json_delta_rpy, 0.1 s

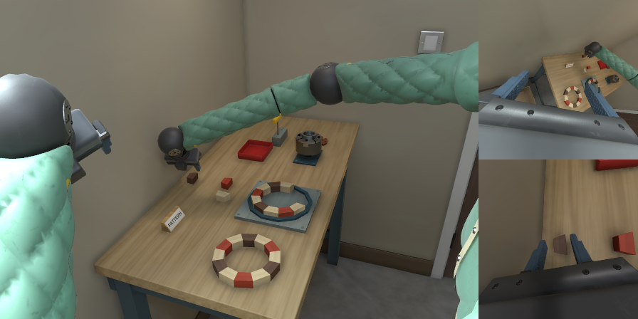R 1010 -368 880, 21 -58 -79, -94 -34 0, 46. L 711 257 1270, 57 -49 -66, -39 -87 31, 110. Base. Camera 227 547 1539, 47 -75 -47, -86 -51 -5

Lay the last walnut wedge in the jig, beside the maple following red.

{"right": {"position": {"x": -0.5, "y": 0.0, "z": -3.2}, "rotation": {"roll": 0.0, "pitch": 0.0, "yaw": 0.2}}}
